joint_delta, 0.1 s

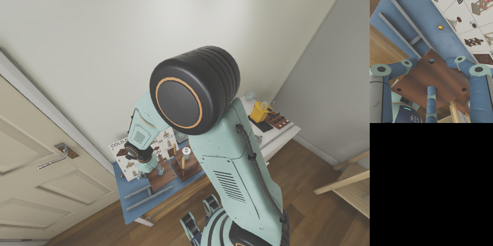R joints -25 20 121 -9 30 106, 350 174 183, 1 1 -100, 27 -96 0, 59, tips 0 -36 146, 32 19 146, -33 20 146. Torso joints 197. Base. Camera 44 167 811, 58 -37 -73, -54 -84 0

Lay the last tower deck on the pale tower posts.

R505434485518586480485t500531487i462479479m540475477 B500500500
